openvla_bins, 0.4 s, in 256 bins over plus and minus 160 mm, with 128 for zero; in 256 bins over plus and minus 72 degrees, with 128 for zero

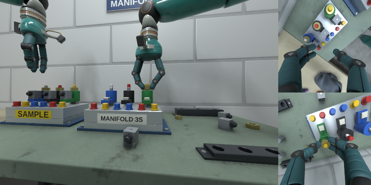R 30 -26 317, -2 100 3, -94 -3 34, 16, tips 0 -16 145, 12 15 146, -12 17 147. L -357 -90 318, 0 100 1, 55 1 -83, 45, tips 0 31 145, 12 -31 147, -12 -31 146. Base. Head 6 0. Camera 105, 0 -100 0

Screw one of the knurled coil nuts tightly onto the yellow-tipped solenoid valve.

126 128 127 128 215 128 2 128 128 128 128 128 128 128 128 128 128 128 128 128 128 128 92 128 128 128 128 128 128 128 128 128 128 128 128 128 128
